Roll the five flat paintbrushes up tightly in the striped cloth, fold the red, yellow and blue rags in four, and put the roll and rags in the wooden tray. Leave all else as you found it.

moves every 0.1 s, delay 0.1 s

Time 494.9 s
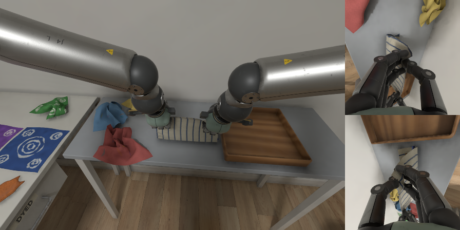C541 R536607363498582558490557419000t500493646i523494644m500508649r477496644e600515297 L494605367510581557502442582000t500508645i523504644m500493649r477504644e424510310

hold
hold
R500501498 L499500498
R500502497501500500500 L499502496
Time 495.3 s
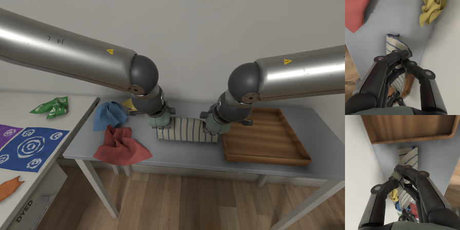C541 R536608363498581558490557419000t500493646i523494644m500508649r477495644e600515297 L494605366510581557502442582000t500508645i523504644m500493649r477504644e424510310

R499504494 L499505494501500500500
R499507492502500500500 L499507491502500500500
R499509490503500500500e496502503 L499509489502500500500e505501502
R498510489503500499500 L498511488503499500500
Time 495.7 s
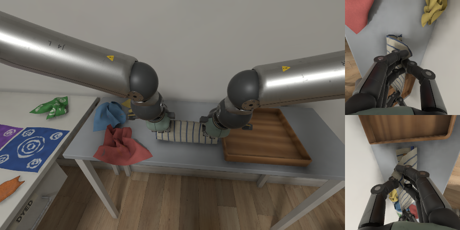C541 R536610360498580560490559420000t500493646i523494644m500508649r477495644e600516298 L494607364510580559502441581000t500508645i523504644m500493649r477504644e424511311

R498510488503500499500 L498511487503499500500
R499511488503501500500 L498512487503500500500
R499510489 L498511488
R498511489502500500500 L498511487502500500500
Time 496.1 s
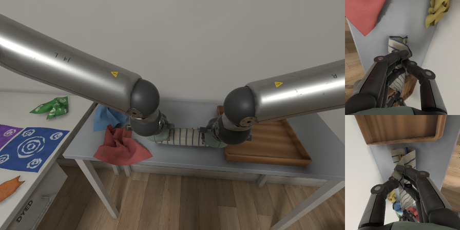C541 R536615356499578563489563423000t500493646i523494644m500508649r477495644e597517300 L493613359510578562502438578000t500508645i523504644m500493649r477504644e426512312

R498510488503500500500 L499510487503500499500
R499509488503500500500 L499510487
R499509488502500500500 L498510486502500500500
R499508488502500500500 L498510487502499500500
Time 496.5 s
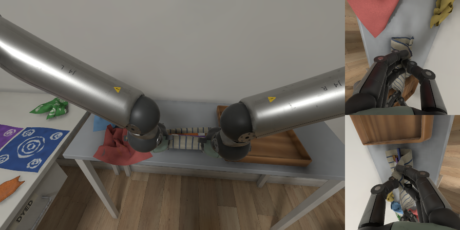C541 R535620351499575566489565425000t500493646i523494644m500508649r477495644e595519302 L493617354511576564501435576000t500508645i523504644m500493649r477504644e429514314

R499508488502500500500 L498510487502499499500
R499509488502501500500 L498510486502500499500
R499509488502501500500 L498510486502500499500
R499508488502500500500 L498510486502500500500e514504504
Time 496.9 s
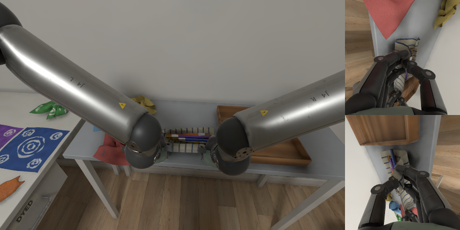C541 R535624346499573568489567427000t500493646i523494644m500508649r477495644e592521304 L492622348511574567500433574000t500508645i523504644m500493649r477504644e433517316

R499508488502500500500 L498509487502500500500e516504503
R499509488502500500500 L498509487502500500500
R499509488502500500500 L498510486502499499500
R499508489502500500500 L498510487
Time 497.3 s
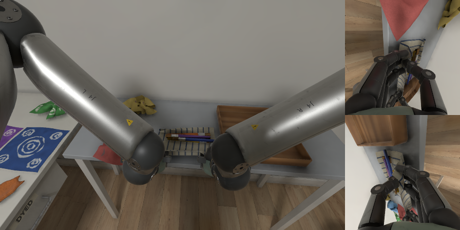C541 R534628342499571570489569429000t500493646i523494644m500508649r477495644e587523307 L492626343511572569500431572000t500508645i523504644m500493649r477504644e440518318

R499508489502501500500e482505507 L498510487502500500500
R499509489502501500500e479505507 L498510487
R499508490e484507506 L497509489502500500500
R498506491 L498508490
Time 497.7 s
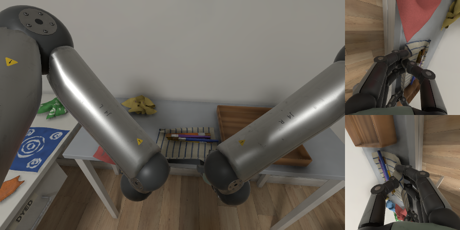C541 R534631337499570572488571431000t500493646i523494644m500508649r477496644e579526310 L491631338512570570499429571000t500508645i523504644m500493649r477503645e449522319

R499504493 L499505492
R500503495 L499502495
L499501497
hold
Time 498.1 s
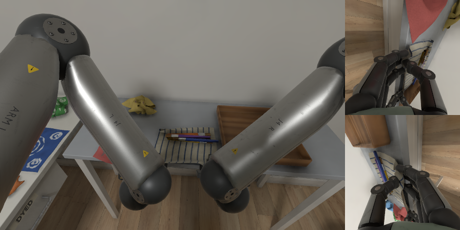C541 R533633335499569572488571431000t500493646i523494644m500508649r477496644e574528312 L491633336512569571500429570000t500508645i523504644m500493649r477503645e455525320

hold
hold
R500499497t500512494i500502500m500488495r500501500e497497500 L499499497t500489495i500498501m500511495r500499500e505496497
R500498496t500500497i500513502m500499497r500511502e492493499 L499498496t500500498i500488503m500501497r500489502e509492495
R500497495t500487499i500519502m500511498r500521502e491491498 L499497495t500512499i500482502m500489497r500483501e509492495
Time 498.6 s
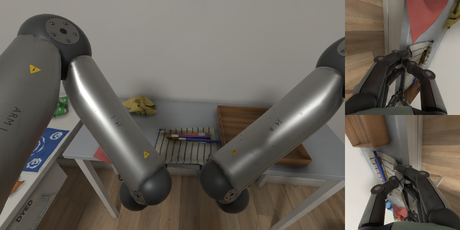C541 R533634335500569572488571431000t500493646i523494644m500508649r477496645e573527312 L491633335512569571499429570000t500508645i523504644m500493649r477503645e457524319

R499497495t500482500i500522502m500514498r500517501e491492498 L499497495t500517500i500478502m500485498r500479501e508493495
R499498496t500483500i500519501m500514499r500518500e493495498 L500498496t500516501i500482501m500485499r500482501
R500498496t500490500m500508500r500511500 L500498496t500509501m500491500
R499498496m500503500 L500498496t500504500i500495500m500497500
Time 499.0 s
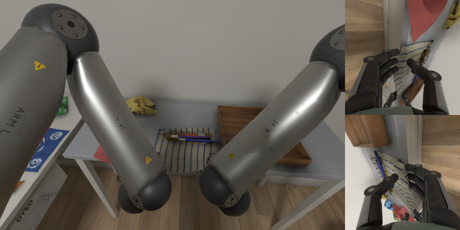C541 R533633334500569572488572431023t500479645i523516646m500520646r477516646e568524311 L491632334512569571499429570023t500521645i523482646m500480647r477482646e461521318

R499498496 L500498496
L500498497
R500499498
hold
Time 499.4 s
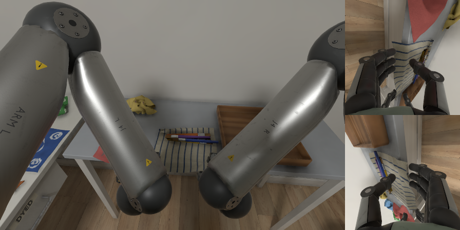C541 R533632332500570572488571431030t500475645i523523646m500523646r477523646e567523311 L491632333512569571499429570030t500525645i523477646m500477647r477477647e462521317

L500500498
hold
hold
hold
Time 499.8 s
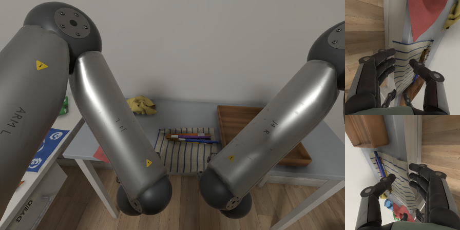C541 R533632332500569572488571431030t500475645i523523646m500523646r477523646e567523311 L491632333512569571499429570030t500525645i523477646m500477647r477477647e462521317

R499497495t500498500i500502500m500502500r500502500e493497499 L499498496t500502500i500498500m500498500r500498500e506496497
R499495492e488491497 L499495494e509491494
R499488492498500500500 L499488494498499501500e491484495
R499480495495500500500 L500481498495499501500e465477495
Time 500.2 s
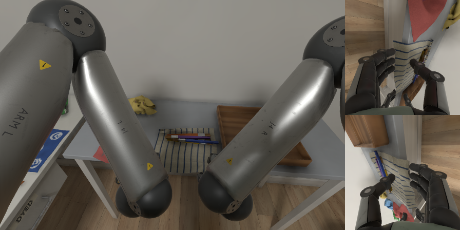C541 R533632331500570572488571431033t500474645i523524646m500524647r477524646e564522310 L491631331512569571500429570032t500526645i523476646m500476647r477476647e465519315

R500474505492499500500 L502475508492500502500e437472495
R501471516489499499500 L504473517489501502500e424477492
R501475525487499500500 L505477526487501502500e430487491
R501483530486499500500 L505484530486501502500e448497493
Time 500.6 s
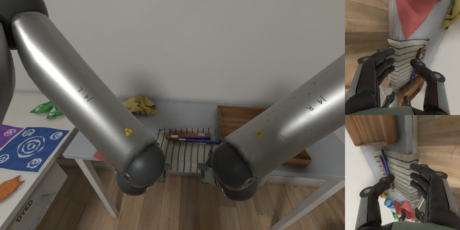C541 R534622333500577564489563423034t500473645i523525646m500525647r477525646e582511303 L491621335509577563501437577034t500527645i523475647m500475647r477475647e444508312

R503491534485499500500 L505491533485501502500e466505498
R504497537485499500500 L504497534485501503500e483509503
R505500538485499500500 L504500535485501503500e496510506
R505501537485499500500 L504500535486501503500e506510507
